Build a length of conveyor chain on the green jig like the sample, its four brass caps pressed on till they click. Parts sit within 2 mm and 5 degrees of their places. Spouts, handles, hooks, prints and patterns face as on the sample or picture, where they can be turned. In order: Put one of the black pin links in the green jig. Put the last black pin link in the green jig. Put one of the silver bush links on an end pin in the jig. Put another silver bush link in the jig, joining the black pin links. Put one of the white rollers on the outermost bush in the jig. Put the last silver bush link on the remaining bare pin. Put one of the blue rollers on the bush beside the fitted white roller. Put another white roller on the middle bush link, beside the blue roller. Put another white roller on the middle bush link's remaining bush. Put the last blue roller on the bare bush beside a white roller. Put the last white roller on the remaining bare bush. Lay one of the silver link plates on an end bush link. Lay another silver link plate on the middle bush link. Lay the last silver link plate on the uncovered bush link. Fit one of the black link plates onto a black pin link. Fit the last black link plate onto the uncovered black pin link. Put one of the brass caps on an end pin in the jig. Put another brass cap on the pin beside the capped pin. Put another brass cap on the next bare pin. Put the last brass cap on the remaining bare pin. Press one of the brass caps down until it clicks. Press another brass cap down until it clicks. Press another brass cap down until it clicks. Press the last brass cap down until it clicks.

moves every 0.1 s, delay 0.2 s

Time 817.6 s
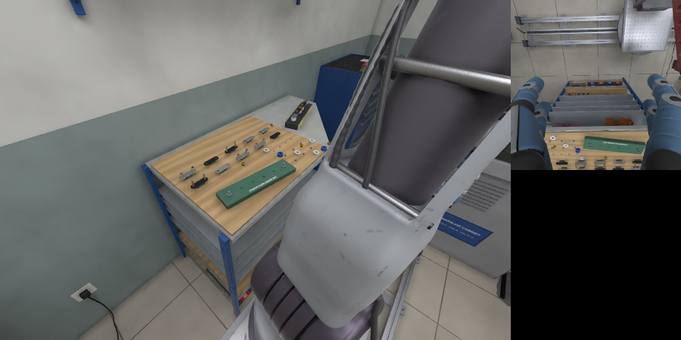C540 R607577340500600500433499425126t518426647i518574647m482574647r482426647e538472294

hold
B500498500
B500491500
B500482500
B500472500
B500463500
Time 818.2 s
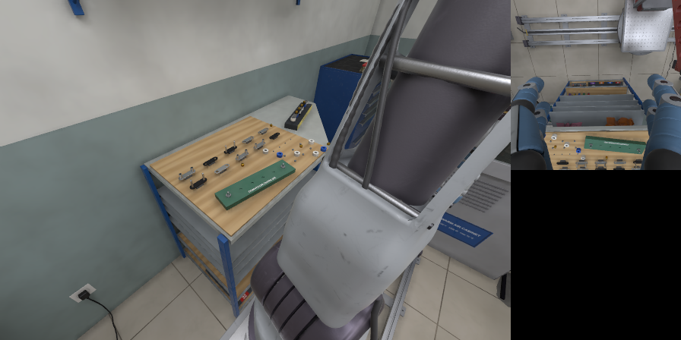C540 R607577340500600500433500425126t518426647i518574647m482574647r482426647e538472294

B500455500
B500449500
B500443500
B500437500
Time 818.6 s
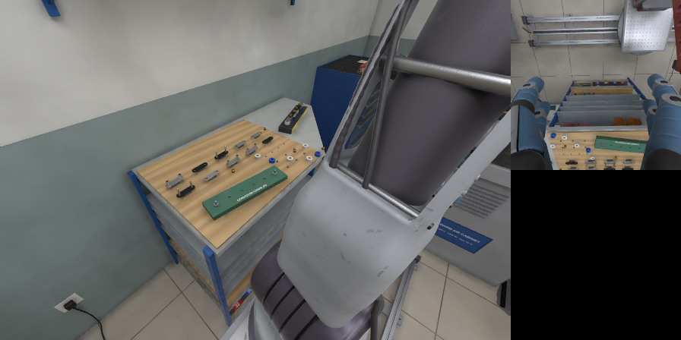C540 R607577340500600500433500425126t518426647i518574647m482574647r482426647e536472291

B500433500
B500431500
B500430500
B500429500
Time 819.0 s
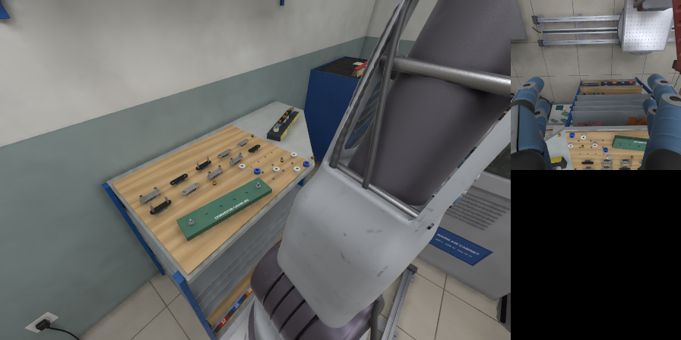C540 R607577340500600500433500425126t518426647i518574647m482574647r482426647e536472291

B500430500
B500432500
B500435500
B500440500
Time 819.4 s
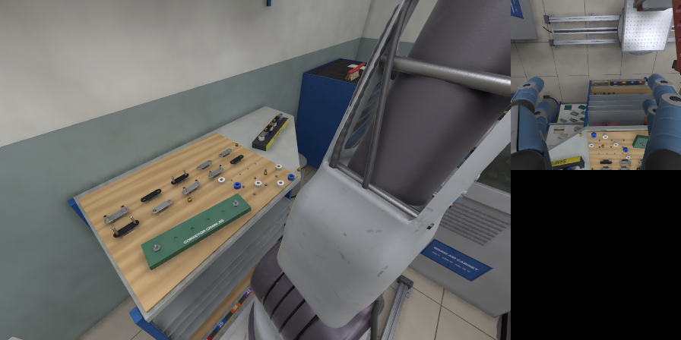C540 R607577340499600500433499425126t518426647i518574647m482574647r482426647e538472294

B500446500
B500453500
B500460500
B500468500
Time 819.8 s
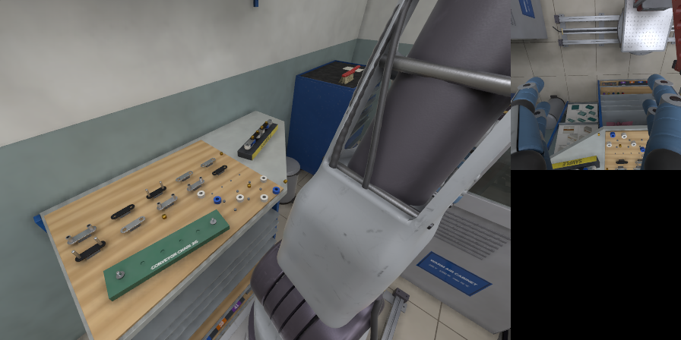C541 R607578340499600500433499425126t518426647i518574647m482574647r482426647e538472293

B500476500
B500485500
hold
hold
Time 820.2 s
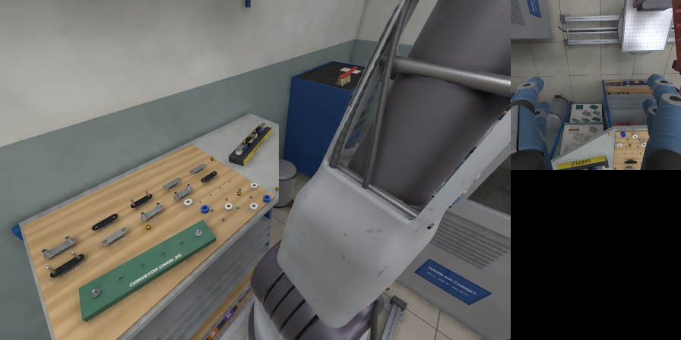C541 R607577340499600500433499425126t518426647i518574647m482574647r482426647e538472293

B500500500
hold
hold
hold
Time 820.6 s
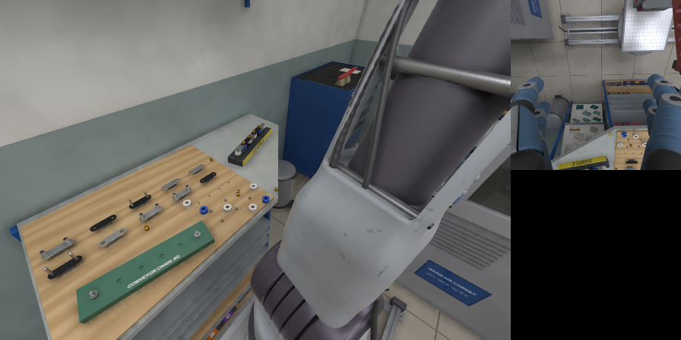C541 R607577340499600500433499425126t518426647i518574647m482574647r482426647e538472293

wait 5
R499500500
R492501501500497500500t500504500i500496500m500496500r500504500
R483502503500493500500t500507500i500493500m500493500r500507500
R471503506500488500500t500510500i500490500m500490500r500510500
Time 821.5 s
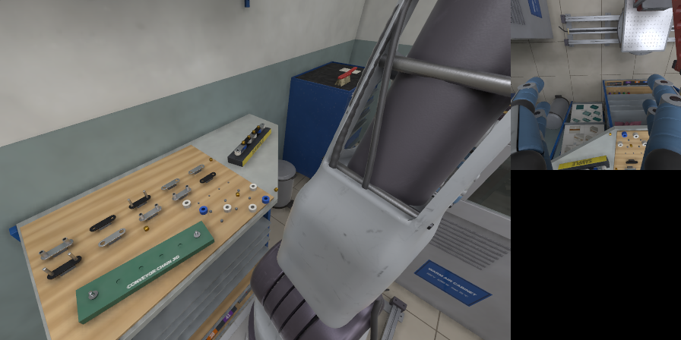C540 R607578340499600500434499425126t518426647i518574647m482574647r482426647e538472293

R461505508500484500500t500510500i500490500m500490500r500510500
R455506509500481500500t500509500i500490500m500490500r500510500
R453506509500480500500t500507500i500489500m500489500r500511500
R452505509500480501500t500505500i500489500m500489500r500511500
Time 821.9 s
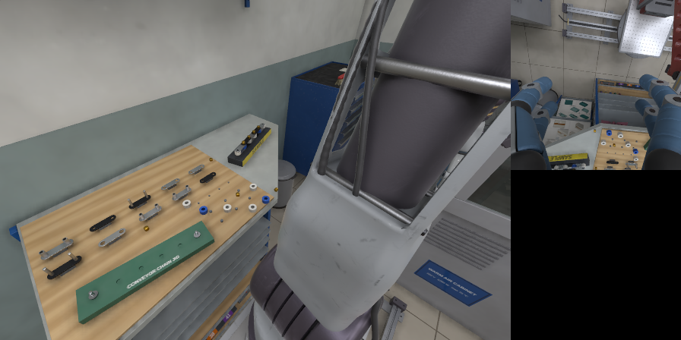C540 R594579343500600500449500414107t518438647i518562647m482562647r482438647e532470291

R453506509500481501500t500505500i500489500m500489500r500511500
R453506509500481501500t500506499i500489498m500489498r500511498
R453506509501481501500t500507500i500489494m500489494r500511494
R454506509501481501500t500508500i500489489m500489489r500511489
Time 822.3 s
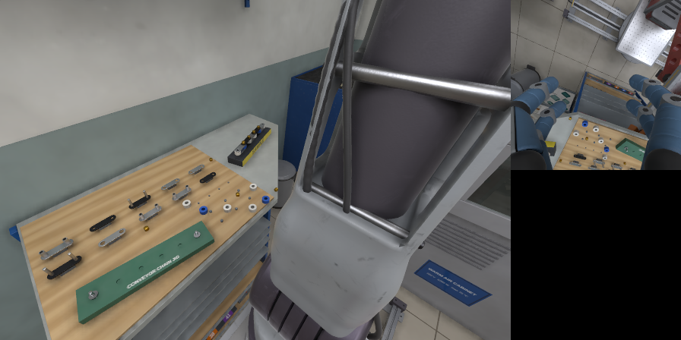C540 R571582347500600499480499402084t518447647i518547647m482547647r482453647e522469286

R453507509500481500500t500509497i500490486m500490486r500510486
R453507509500480500500t500509494i500490489m500490489r500510489
R453507509501480501500t500509491i500490494m500490494r500510494
R454507509500481501500t500509488i500490498m500490498r500510498
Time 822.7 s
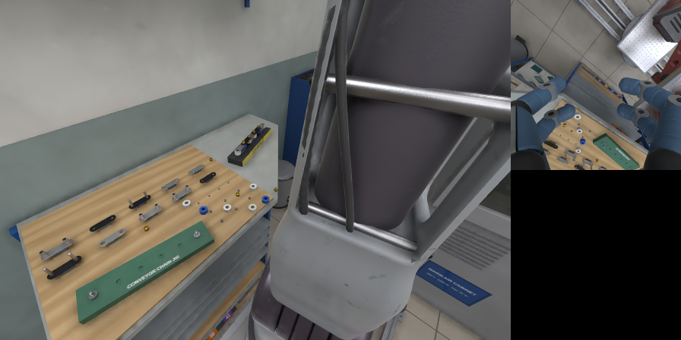C540 R553585350501600499505499400061t518456645i518534634m482534634r482466634e518468283

R453507509500481501500t500510490i500490500m500490500r500510500
R453507509500481501500t500509493i500493500m500493500r500507500
R453507509501481501500t500508497i500495500m500495500r500505500
R453508509500480501500t500508499i500495500m500495500r500505500
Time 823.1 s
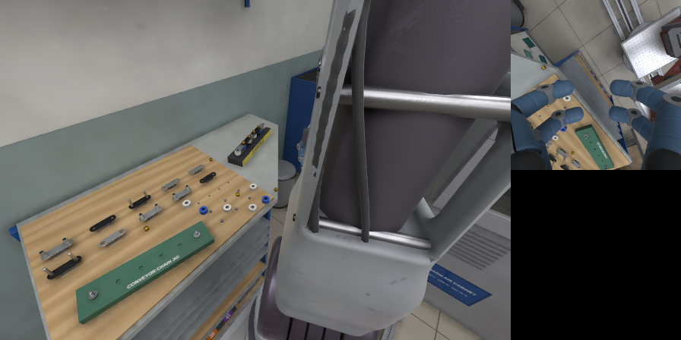C540 R531588355501600499536499407035t518470632i518521631m482521631r482479631e516468282

R453508509500480501500t500506500
R454508510500481501500t500505500
R454508509500481501500t500504500
R453509510500481501500t500505500
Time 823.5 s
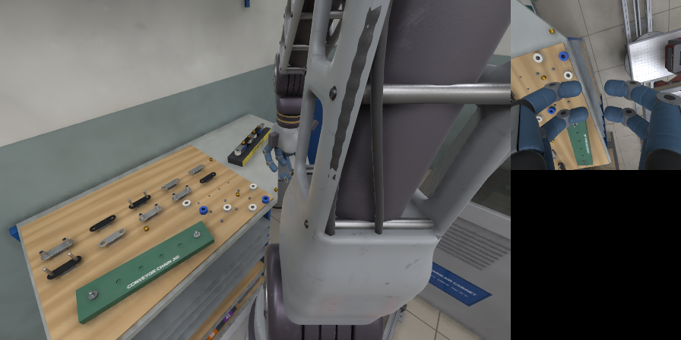C540 R511591358501600500562499421022t518478631i518517631m482517631r482483631e515468287

R453508510501481501500t500501499i500498499m500498499r500502499
R453508509500481501500t500503498i500494497m500494497r500506497
R453509509500480501500t500501500i500501500m500501500r500499500
R453510510500480501500i500502501m500502501r500498501
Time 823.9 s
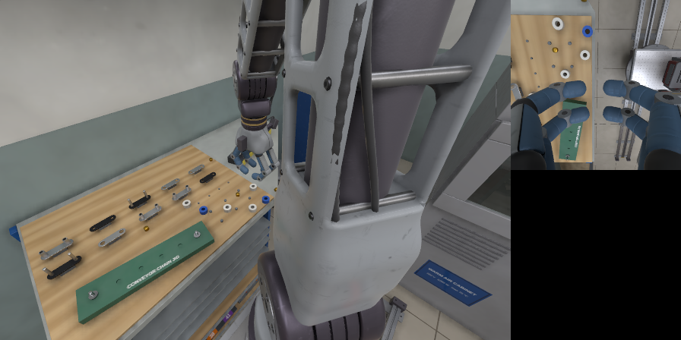C540 R494594362501600500579499439018t518482630i518516631m482516631r482484631e512469293

R454509509500481501500
R454510509500481501500
R454510509500481501500
R454511509500481501500
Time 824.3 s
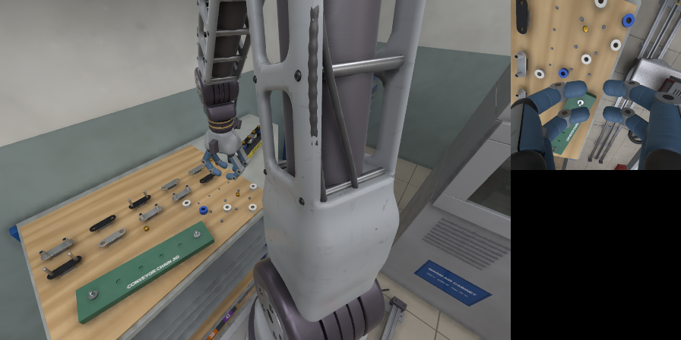C540 R474598366501600500593499464017t518483630i518516631m482516631r482484631e504472302

R454511509500481501500
R454511509501480501500
R454511509501480501500
R455512508500481500500
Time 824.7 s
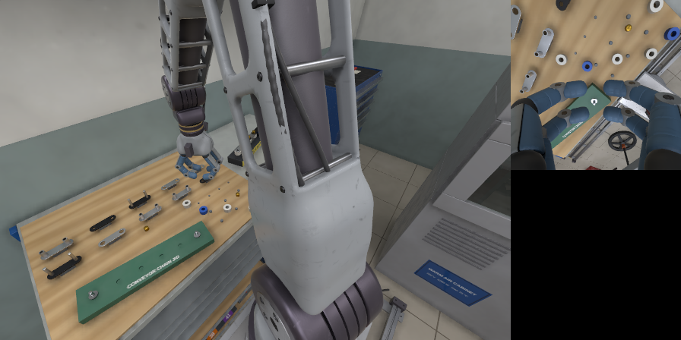C540 R452604370500600500600500496017t518483631i518516631m482516631r482484631e491477313

R455513508500481500500
R455514508500481501500
R455514509500481501500
R455516509500481501500
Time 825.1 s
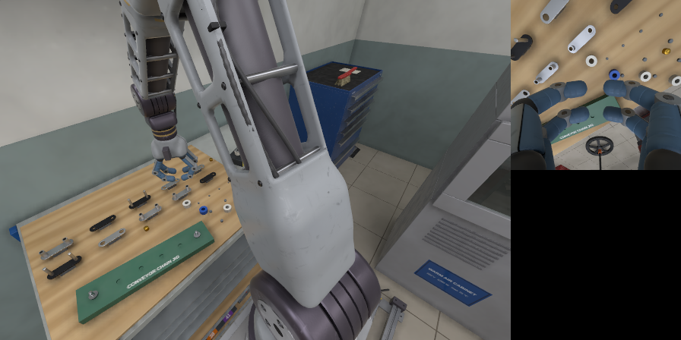C540 R433609374500600500597500524017t518483631i518516631m482516631r482484631e478484320

R456517508500480500500
R457519508500480500500
R458520508501481501500
R462524507501482501500
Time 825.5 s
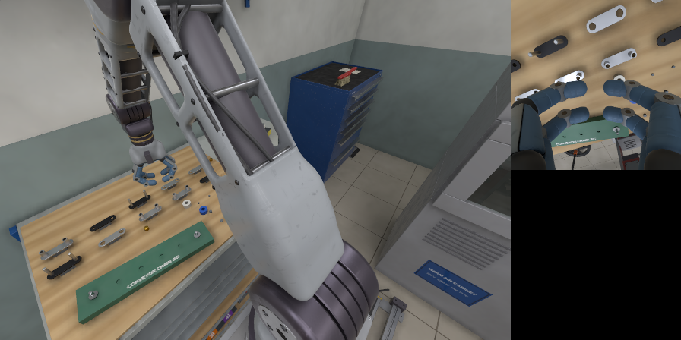C540 R416615377501600499588500548017t518483631i518516631m482516631r482484631e469491325

R466527506500482501500
R477525505500486500500
R489519502500490500500
R497510501
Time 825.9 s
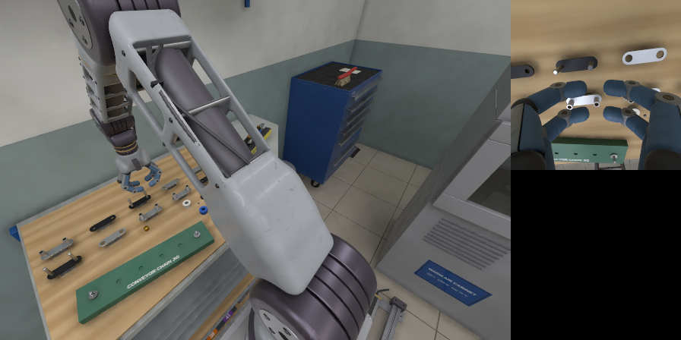C541 R401625380500600500572500570017t518483631i518516631m482516631r482484631e457503330

hold
R500500500
hold
R500501500
R502506500
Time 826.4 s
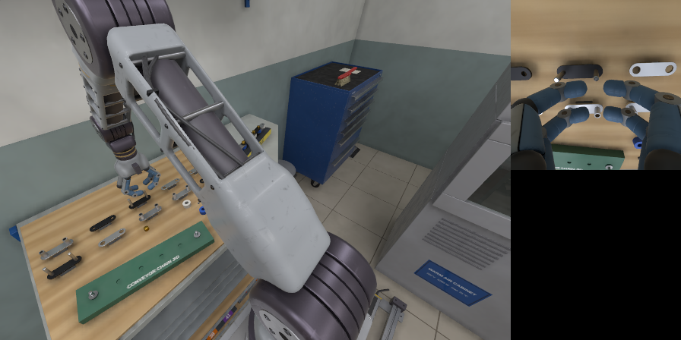C540 R399629381500600500567500574017t518483631i518516631m482516631r482484631e453507332

R504512499500499501500
R503520499
R502523500t500502500i500498500m500498500r500502500
R501520500t500506500i500495500m500495500r500505500
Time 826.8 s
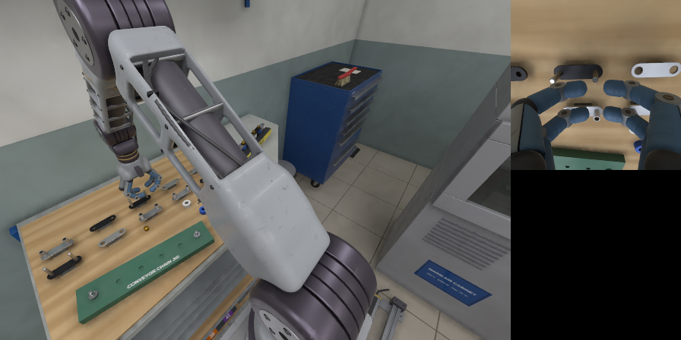C540 R400633380500600500567501574017t518483631i518516631m482516631r482484631e453508333

R501511500i500495500m500495500r500505500
R500505500t500504500i500495500m500495500r500505500
Rt500503500i500495500m500495500r500505500
R500500500t500503500i500495500m500495500r500505500
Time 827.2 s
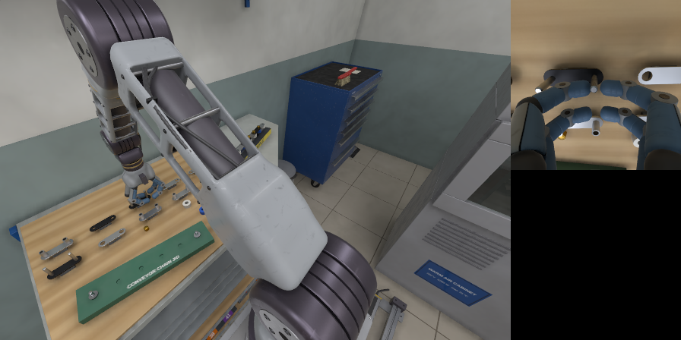C540 R400640380500600500567501574008t518488631i518512631m482512631r482488631e451512335

Rt500503500i500495500m500495500r500505500
Rt500500499i500498499m500498499r500502499
Rt500503498i500494497m500495497r500505497
Rt500504498i500494496m500494496r500506496
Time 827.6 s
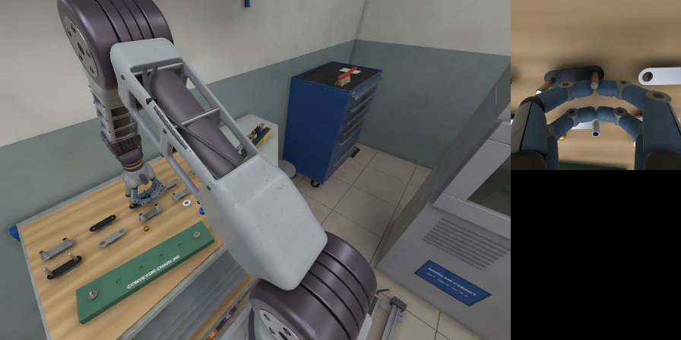C540 R400640380499600500567501574000t518491631i518507631m482507631r482493631e451512335

Rt500504498i500493496m500493496r500507496
Rt500502499i500496498m500494497r500506497
Rt500502499
Rt500503499i500495498m500494497r500506497
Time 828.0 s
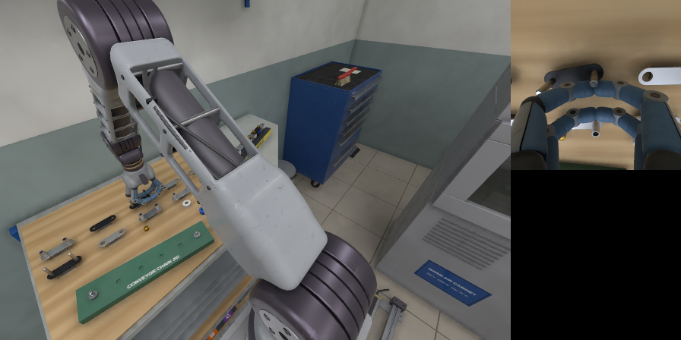C540 R400640380499600500567501574000t518493630i518504629m482506630r482494630e451512335

Rt500504498i500494497m500493496r500507496
Ri500494496m500492496r500508496
Rt500501498i500498497m500496497r500504497
R500499500t500495500i500506500m500504500r500496500
Rt500491501i500511501m500510500r500490500
Rt500492502i500511502m500510501r500490501
Rt500495501
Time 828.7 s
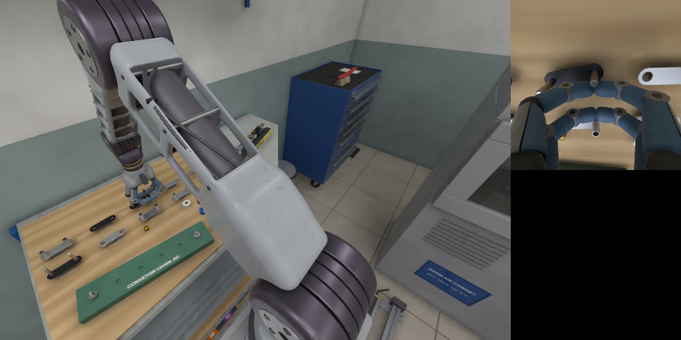C540 R400640380499600500567501574001t518490629i518507629m482507630r482493630e451512335

hold
R500499500
R500497500
R500492500
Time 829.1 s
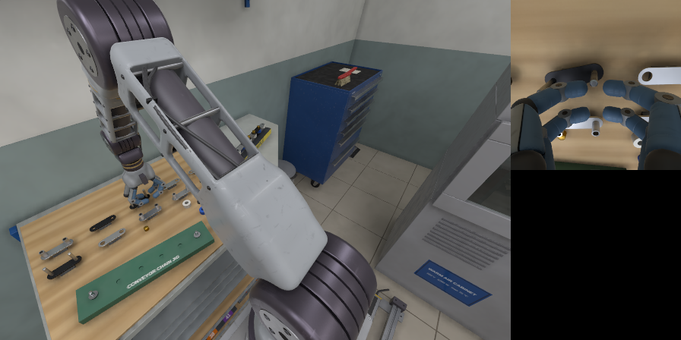C540 R400640380499600500567501574016t518484631i518516631m482516631r482484631e451512335

R500488500
R500485500
R499486500
R499491500
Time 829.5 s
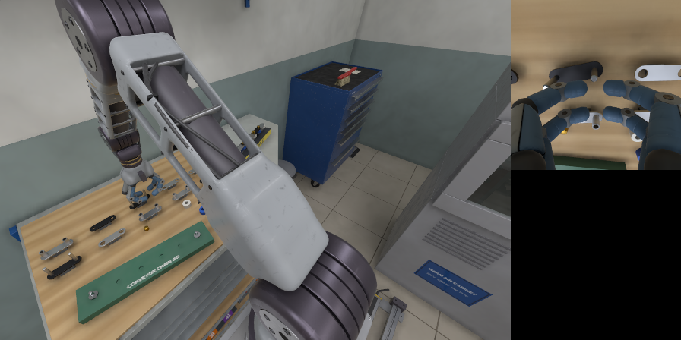C540 R400636380499600500567501574017t518483631i518516631m482516631r482484631e452510334

R500497500
hold
hold
R499502502501497500500
R498503504501494500500
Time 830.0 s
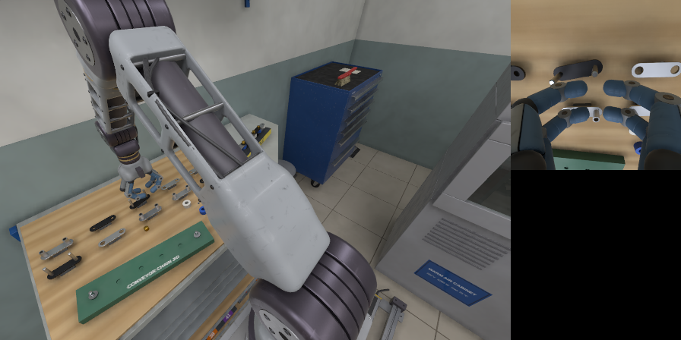C540 R400632380499600500567501574017t518483631i518516631m482516631r482484631e453508333

R498505504500491499500
R498506504500489499500
R499509503500491500500
R500512501500494500500t500503500i500498500m500498500r500502500
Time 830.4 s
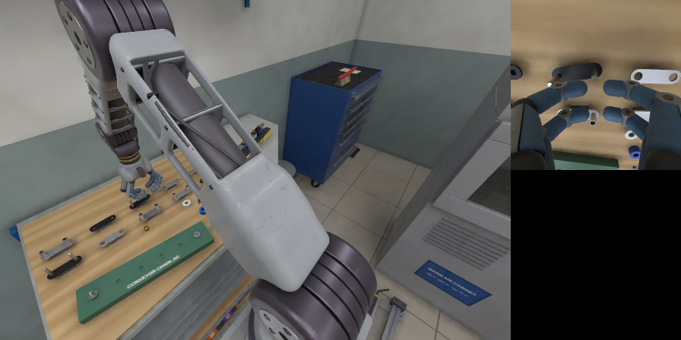C540 R400634382500600500561500579017t518483631i518516631m482516631r482484631e452509334

R500513500t500507500i500495500m500495500r500505500
R500511500t500506500i500495500
R500506500t500504500i500495500m500495500r500505500
Rt500503500i500495500m500495500r500505500
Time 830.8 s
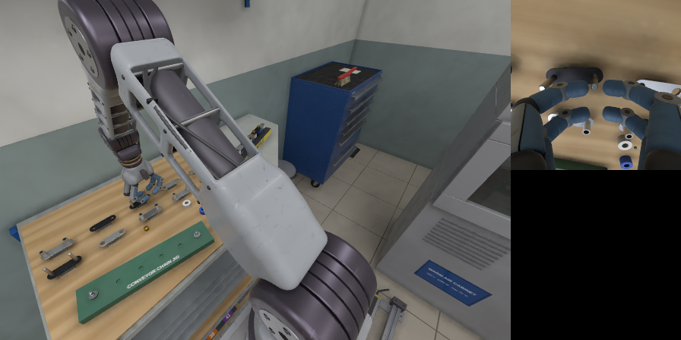C540 R399638382500600500553500585012t518486631i518515631m482515631r482485631e451512335

Rt500503500i500495500m500495500r500505500
Rt500499500i500500499m500495500r500505500
Rt500500499i500498499m500499500r500501500
Rt500503498i500493497m500495497r500505497
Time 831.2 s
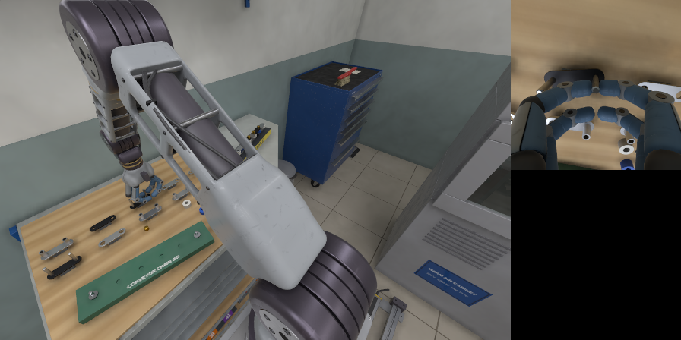C540 R399640382500600500553500585003t518490631i518510631m482509631r482491631e450513336

Rt500507496i500489494m500491494r500509494
Rt500508495i500488493m500488492r500512492
Rt500507496i500490494
Rt500505498i500492496m500490495r500510495
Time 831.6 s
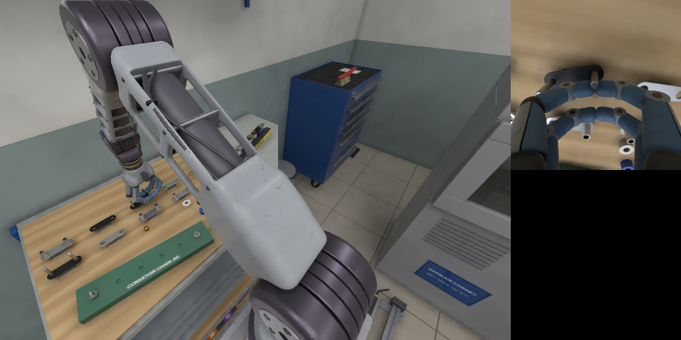C540 R399640382500600500553500585000t518493629i518505629m482506630r482494630e450513336

Rt500503499i500496498m500494497r500506497
Ri500496499m500495498r500505498
R500499500i500496498
R500491500i500495497m500493496r500507496
R500482500500499500500t500505497i500493496m500492495r500508495
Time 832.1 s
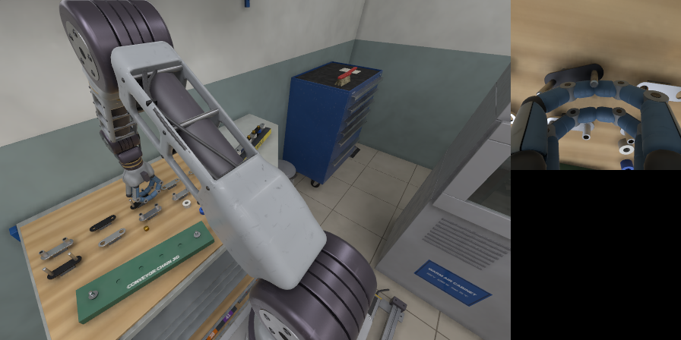C540 R399640382500600500553500585000t518493630i518505630m482506630r482494630e450513336

R500482500500494500500i500492495m500491495r500509495
R499487500500488500500t500504498i500494497m500493496r500507496
R499493500500483500500t500498499i500500499m500499498r500501498
R498495499500481500500t500489502i500512501m500511500r500489500
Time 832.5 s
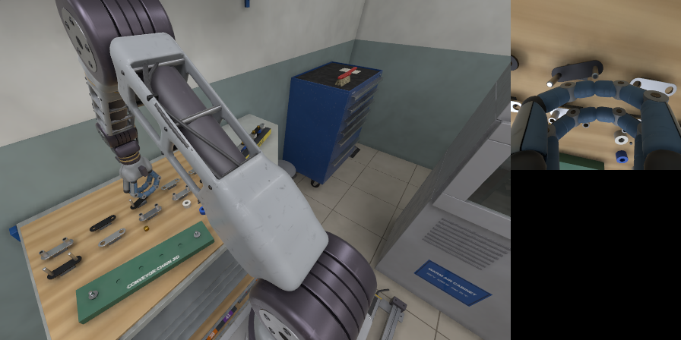C540 R399634382500600500548500588000t518494630i518505629m482506630r482494630e452510334

R498497499500480500500t500483502i500519501m500518501r500482501
R497497499500480500500t500484502i500518501m500517501r500483501
R497498499500480500500
R496499499500480500500m500505500r500495500
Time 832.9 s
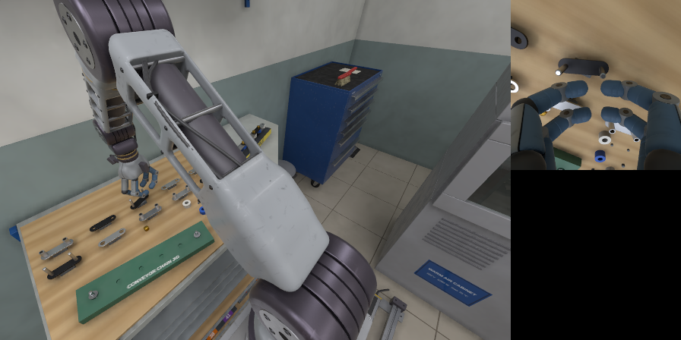C540 R399632382500600500521500598020t518481632i518517630m482517630r482483630e452509333

R496499499500481500500t500499500
R496499499500481500500t500501499
R497499498500481500500t500501499
R497500498500480500500
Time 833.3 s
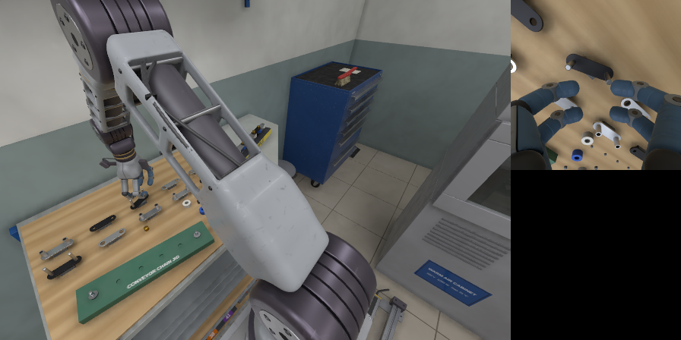C540 R397631381500600500489500599034t518474632i518525630m482525631r482475631e452509333

R496500498500481500500
R496500498500482500500
R497500498500482500500
R497500499500483500500
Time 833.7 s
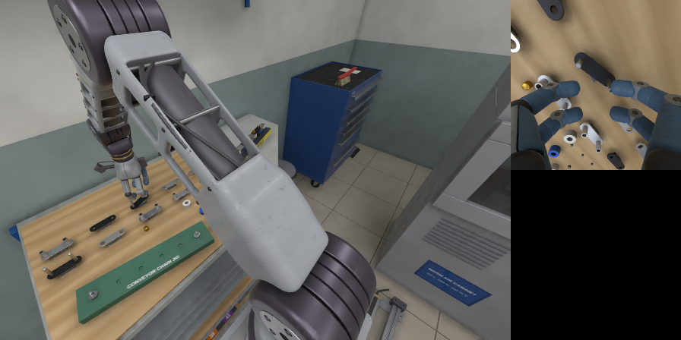C540 R395631381500600500462500592033t518475631i518525630m482525631r482475631e451510332

R497500499500484500500
R497501499500485500500
R497501499500486500500
R497501499500486500500
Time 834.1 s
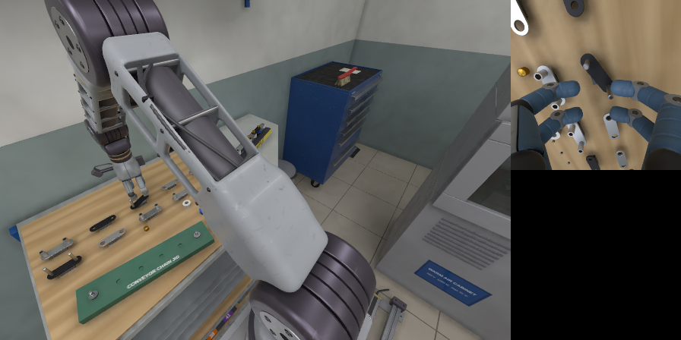C540 R394631380500600500443500582033t518475631i518525630m482525631r482475631e450510332

R497500499500487500500
R498500499500487500500
R498501499500488500500
R498501499500489500500
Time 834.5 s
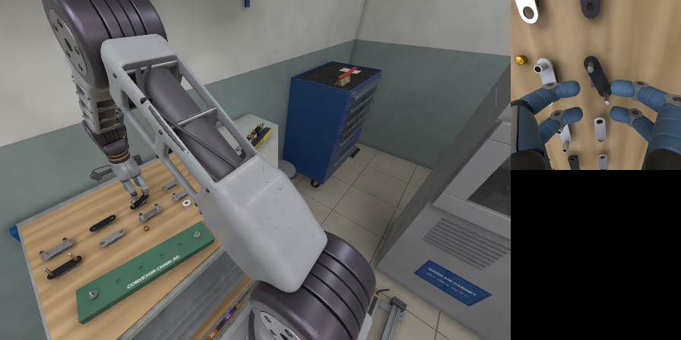C540 R393631380499600500426500567033t518475631i518525630m482525631r482475631e450511332

R498501499500489500500
R499501499500490500500
R499502500500491500500
R499501500500491500500
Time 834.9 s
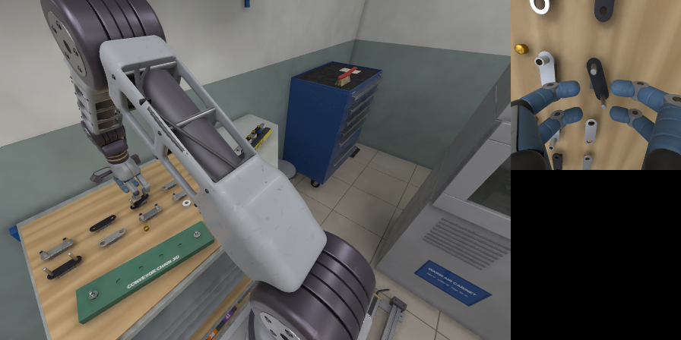C540 R392632379499600500417500555033t518475631i518525630m482525631r482475631e449511332

R499501500500492500500
R499501500500493500500
R499501500500494500500
R500501499500495500500
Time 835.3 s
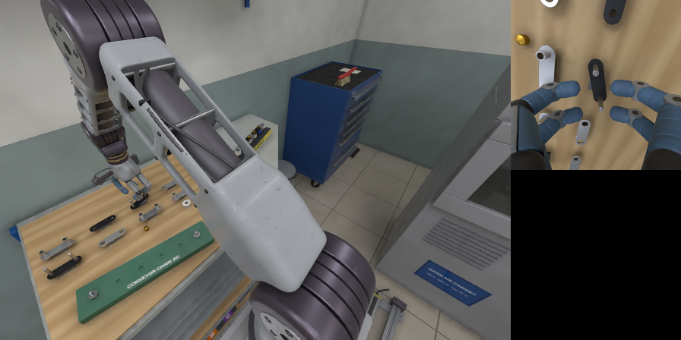C540 R392632379499600500411500545033t518475631i518525630m482525631r482475631e449511332

R500501500500495500500
R500501500500496500500
R500500500500497500500
hold
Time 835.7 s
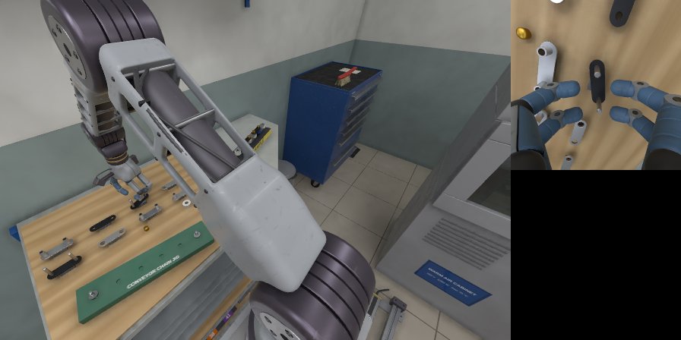C540 R392633379499600500407500537033t518475631i518525630m482525631r482475631e449512332

R500500500
hold
R500501500
R499507501
R498514502
R497522503
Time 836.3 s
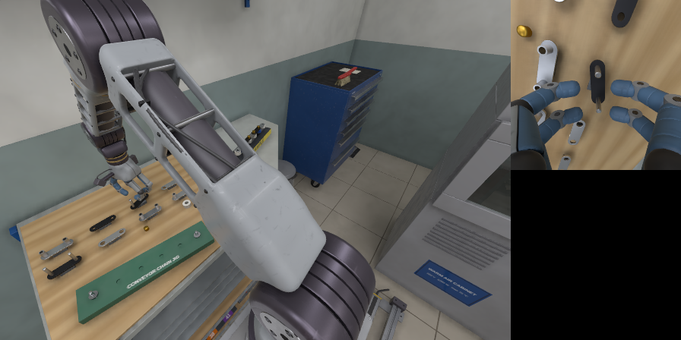C540 R392633379499600500407500536033t518475631i518525630m482525631r482475631e449512332

R498526502t500502500i500498500m500498500r500502500
R499522501t500505500i500495500m500495500r500505500
R500513500
R500505500501500500500t500504500i500495500m500495500r500505500
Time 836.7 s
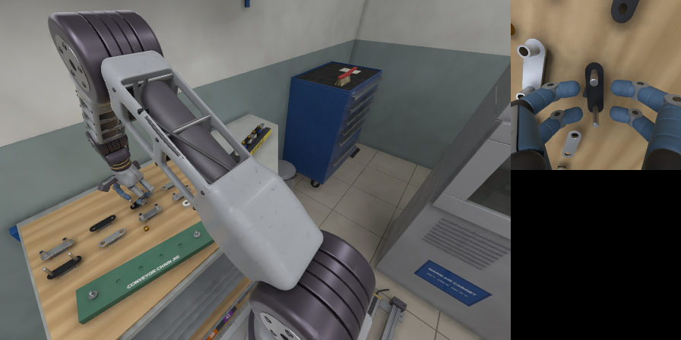C540 R391641380500600500407500536033t518475631i518525630m482525631r482475631e446517335

Ri500495500m500495500r500505500
Rt500502500i500495500m500495500r500505500
Rt500503500
Rt500499499i500499499m500499499r500501499
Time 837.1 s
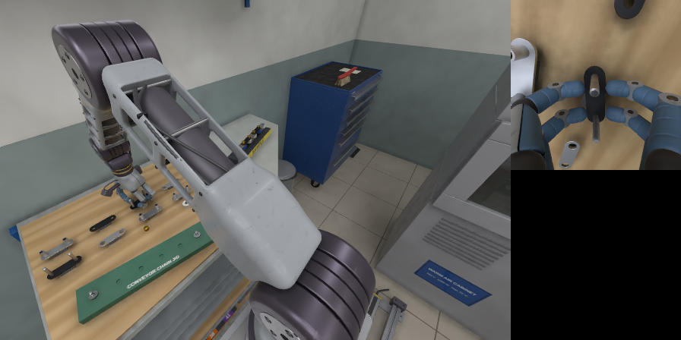C540 R391644380500600500407500536021t518481631i518518630m482518631r482482631e445519335

R500501500t500502498i500495498m500494497r500506497
Ri500495497
R500499500
R500497500i500496498
